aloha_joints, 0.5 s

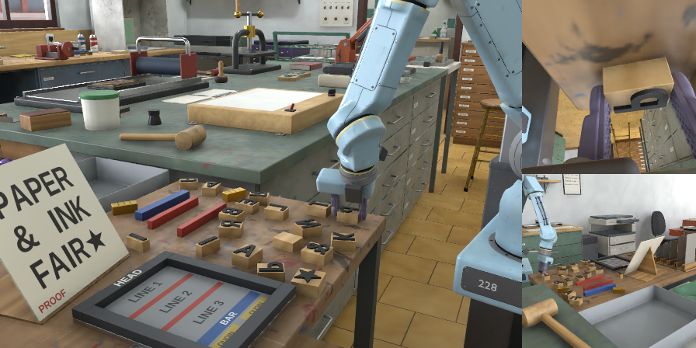R joints 50 26 -3 136 -44 36 -44, 207 -292 20, -33 -8 -94, 26 -97 -1, 41. Torso joints 489. Base. Camera 1044 132 388, -74 -60 -30, -63 78 0
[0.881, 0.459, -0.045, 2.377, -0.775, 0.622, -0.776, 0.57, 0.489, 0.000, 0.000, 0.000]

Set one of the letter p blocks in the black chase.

[0.894, 0.409, -0.020, 2.355, -0.748, 0.701, -0.849, 0.49, 0.489, 0.000, 0.000, 0.000]
